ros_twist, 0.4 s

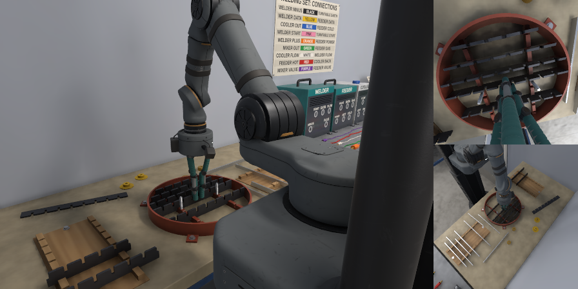R 516 -82 34, 0 0 -100, 50 -86 0, 11. Base. Camera -122 402 440, 72 -63 -30, -66 -75 -1

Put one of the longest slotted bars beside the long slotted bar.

twist: {linear: {x: 0.000, y: 0.000, z: -0.002}, angular: {x: 0.00, y: 0.00, z: 0.00}}
gripper: {position: 0.026}
cmd_vel: {linear: {x: 0.000, y: 0.000}, angular: {z: 0.000}}
